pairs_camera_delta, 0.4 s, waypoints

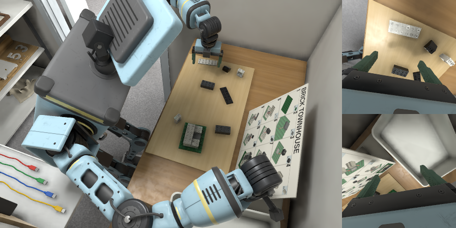R 209 248 745, 3 54 84, -71 61 -36, 110. L 170 -246 1209, 5 53 85, 97 16 -15, 110. Base. Camera 986, -4 -53 -85

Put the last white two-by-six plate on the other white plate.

R: position x=+0 y=+0 z=+1 rotation rx=+0.3 ry=-0.1 rz=+0.0 | L: position x=+18 y=-53 z=+44 rotation rx=+0.0 ry=-0.3 rz=-0.4 | base forward=+0 left=+0 turn_left=+0.0
